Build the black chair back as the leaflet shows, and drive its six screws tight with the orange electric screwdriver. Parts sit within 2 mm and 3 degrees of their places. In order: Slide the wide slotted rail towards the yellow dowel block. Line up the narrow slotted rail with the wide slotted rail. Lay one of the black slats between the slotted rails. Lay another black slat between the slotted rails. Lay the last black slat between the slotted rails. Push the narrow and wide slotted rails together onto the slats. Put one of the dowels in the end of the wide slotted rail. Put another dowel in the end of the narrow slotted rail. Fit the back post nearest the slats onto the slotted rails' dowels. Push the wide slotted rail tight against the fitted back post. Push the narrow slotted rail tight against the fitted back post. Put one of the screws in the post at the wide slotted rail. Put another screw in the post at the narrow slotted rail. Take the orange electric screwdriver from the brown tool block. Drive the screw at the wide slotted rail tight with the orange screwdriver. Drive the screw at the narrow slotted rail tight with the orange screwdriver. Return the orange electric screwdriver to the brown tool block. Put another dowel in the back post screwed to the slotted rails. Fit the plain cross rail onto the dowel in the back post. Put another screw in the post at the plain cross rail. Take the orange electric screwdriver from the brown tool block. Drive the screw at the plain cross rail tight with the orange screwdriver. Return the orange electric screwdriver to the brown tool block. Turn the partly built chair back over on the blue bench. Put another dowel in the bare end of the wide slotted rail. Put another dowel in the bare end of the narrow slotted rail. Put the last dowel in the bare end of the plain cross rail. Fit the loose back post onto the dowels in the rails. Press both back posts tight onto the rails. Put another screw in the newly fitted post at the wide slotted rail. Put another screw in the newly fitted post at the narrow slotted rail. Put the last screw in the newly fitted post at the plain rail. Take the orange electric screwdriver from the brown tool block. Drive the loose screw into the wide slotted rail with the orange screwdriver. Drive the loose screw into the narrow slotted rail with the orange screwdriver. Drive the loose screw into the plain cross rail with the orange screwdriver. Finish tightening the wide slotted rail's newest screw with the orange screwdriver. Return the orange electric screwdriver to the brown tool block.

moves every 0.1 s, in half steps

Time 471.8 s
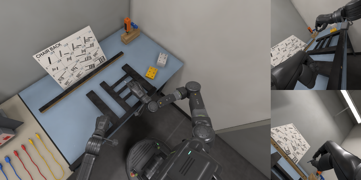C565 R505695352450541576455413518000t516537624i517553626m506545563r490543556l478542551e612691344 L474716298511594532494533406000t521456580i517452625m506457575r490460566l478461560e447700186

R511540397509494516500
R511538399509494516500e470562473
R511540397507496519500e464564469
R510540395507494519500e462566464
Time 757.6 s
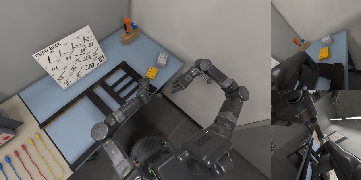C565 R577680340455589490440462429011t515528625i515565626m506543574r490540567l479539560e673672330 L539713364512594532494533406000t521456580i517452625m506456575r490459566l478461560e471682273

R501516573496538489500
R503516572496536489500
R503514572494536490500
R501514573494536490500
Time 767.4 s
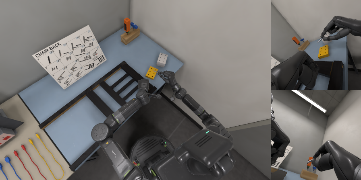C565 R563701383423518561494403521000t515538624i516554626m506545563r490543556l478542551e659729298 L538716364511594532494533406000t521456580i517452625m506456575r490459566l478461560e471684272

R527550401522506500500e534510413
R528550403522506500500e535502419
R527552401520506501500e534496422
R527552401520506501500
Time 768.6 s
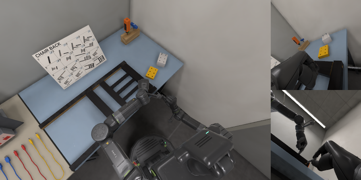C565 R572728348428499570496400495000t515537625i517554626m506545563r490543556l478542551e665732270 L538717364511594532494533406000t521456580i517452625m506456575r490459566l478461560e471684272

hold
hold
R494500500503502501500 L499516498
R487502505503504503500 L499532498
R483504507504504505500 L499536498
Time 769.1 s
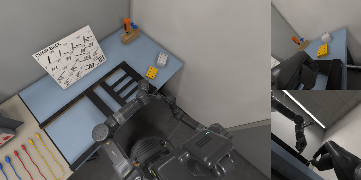C565 R571729349429498571496400494000t515537625i517554626m506545563r490543556l478542551e663733270 L538720364511594532494533406000t521456580i517452625m506456575r490459566l478461560e472686272

R485500506504504505500 L497524499
R492500501 L499520496
L500516496
L500518496
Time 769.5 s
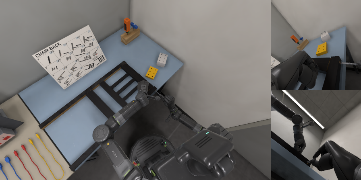C565 R569729349431495572498400492000t515537625i517554626m506545563r490543556l478542551e660735271 L538723364511594533494534406000t521456580i517452625m506456575r490459566l478461560e472689271

hold
hold
hold
Li500502499
R499500503
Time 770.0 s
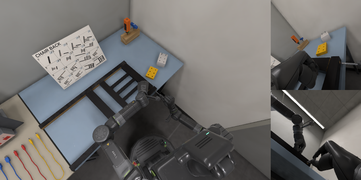C565 R569729349431495572498400492000t515537625i517554626m506545563r490543556l478542551e660735271 L538723364512594533494534406000t521456580i517451625m506456575r490459566l478461560e472689271

R500500506
hold
Li501505499
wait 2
R498498501 Li501504499
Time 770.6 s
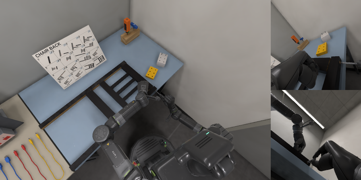C565 R569729350431495572498400492000t515537625i517554626m506545563r490543556l478542551e660735271 L538723364512593534494534406000t521456580i517452625m506456575r490459566l478461560e472689271

R498496501t503509497
Li500503499
hold
R500498500
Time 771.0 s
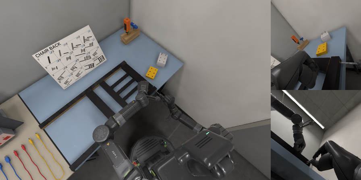C565 R569729350431495572498400492000t516537624i517554626m506545563r490543556l478542551e660735271 L538723364512594533494534406000t521456580i517452625m506456575r490459566l478461560e472689271

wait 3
R500498500
R501498502
R501498502
hold
hold
Rt501509497
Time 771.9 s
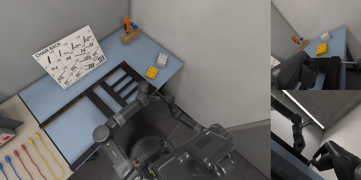C565 R570729350431495572498400492000t516537624i517554626m506545563r490543556l478542551e660735271 L538723364512594533494534406000t521456580i517452625m506456575r490459566l478461560e472689271

R498498501 Li501503499
R496498501
R494498502
R495500504 Li500504499
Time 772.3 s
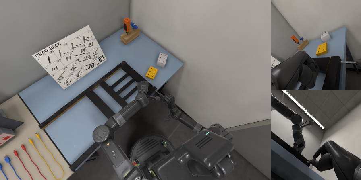C565 R569728350431495572498400492000t516537624i517554626m506545563r490543556l478542551e660735271 L537723364511594533494534406000t521456580i517452625m506456575r490459566l478461560e472689271

hold
R496500501
R496498501 Li500503499
R496498501 Li500502499
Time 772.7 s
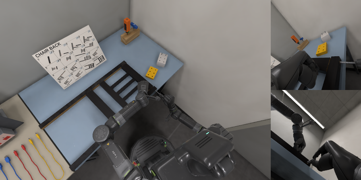C565 R569729351431495572498400492000t516537624i517554626m506545563r490543556l478542551e659735272 L538723364512594533494534406000t521456580i517452624m506456575r490459566l478461560e472689271

R497498503
hold
R496500501 Li500501500
R496500501
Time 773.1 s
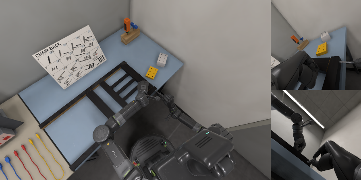C565 R568729352431495572498400492000t516537624i517554626m506545563r490543556l478542551e659735272 L538723364512594533494534406000t521456580i517453624m506456575r490459566l478461560e472689271

R496498501
R497498503 Li500502499
Li500503499
R498500501
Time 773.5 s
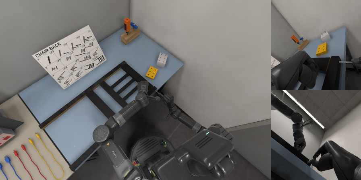C565 R568728352431495572498400492000t516537624i517554626m506545563r490543556l478542551e659736273 L538723364512594533494534406000t521456580i517452624m506456575r490459566l478461560e472689271

hold
hold
hold
Rt500509498
hold
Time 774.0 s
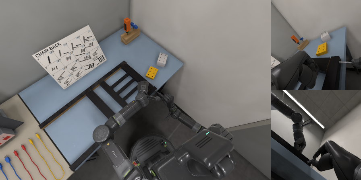C565 R568729352431495572498400492000t515537625i517554626m506545563r490543556l478542551e659736273 L538723364512594533494534406000t521456580i517452625m506456575r490459566l478461560e472689271

R497498503
R490498508
R485498512
R485500512
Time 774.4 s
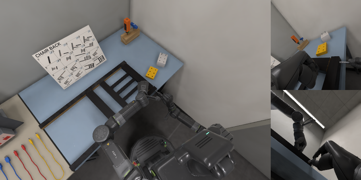C565 R566728354431495572498400492000t515537625i517554626m506545563r490543556l478542551e657736274 L538723364512594533494534406000t521456580i517452625m506456575r490459566l478461560e472689271

R485500512
R485500512
R489498511
hold
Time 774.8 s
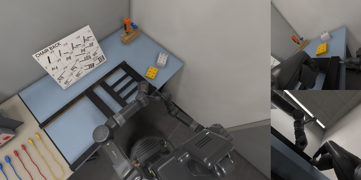C565 R564728356431495572498400492000t515537625i517554626m506545563r490543556l478542551e655737276 L538723364512594533494534406000t521456580i517452625m506456575r490459566l478461560e472689271

hold
hold
Rt501505498i500495498 L499506498i501503498
Rt500501500i500499500 L499494498e498486505
Rt500499500i500501500 L499478498
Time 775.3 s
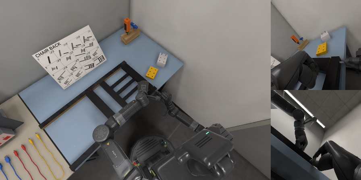C565 R564729356431495572498400492000t515537625i517554626m506545563r490543556l478542551e655738276 L538723364511594533494534406000t521456580i517452624m506456575r490459566l478461560e472688271

Rt500498500i500502500 L499462498i499498501
Rt500498500i500502500 L499458498i499498502
Rt500497500i500503500 L499468496
Rt500493500i499509500m500499504r500498504l501498502 L501480497
